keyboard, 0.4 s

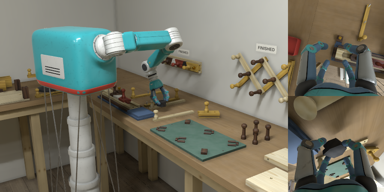R 82 606 1925, 31 93 -22, 76 -38 -53, 66, tips 0 -40 123, 29 0 125, 0 39 123, -28 0 125. L -265 454 2288, 33 87 36, 94 -33 -7, 55, tips 0 35 124, 35 0 123, 0 -34 123, -34 0 123. Base. Camera 1519, -1 29 96, 100 3 0

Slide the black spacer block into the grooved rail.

R> a94 f2 s17 e19
